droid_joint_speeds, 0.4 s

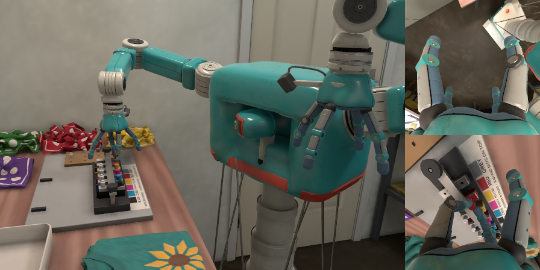R joints 79 91 -79 128 -84 78 151, 359 -357 101, -1 -1 -100, 14 99 -1, 6, tips 0 -10 122, 75 0 121, 0 10 122, -76 0 122. L joints 100 94 -61 124 -57 104 -32, 317 333 301, 1 1 -100, 0 -100 -1, 126, tips 0 73 123, 73 0 123, 0 -73 123, -73 0 123. Torso joints 380. Base. Camera 817 598 488, -62 -73 -30, -77 64 3

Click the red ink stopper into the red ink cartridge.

[-0.03, -0.03, -0.01, 0.00, -0.04, -0.03, 0.02, 1.00, 0.000, 0.000, 0.000, 0.000, 0.000, 0.000, 0.000, 0.000, 0.000, 0.000, 0.000, 0.000, 0.00, 0.00, 0.00, 0.00, 0.00, 0.00, 0.00, 0.00, 0.000, 0.000, 0.000, 0.000, 0.000, 0.000, 0.000, 0.000, 0.000, 0.000, 0.000, 0.000, 0.000, 0.000, 0.000, 0.000]
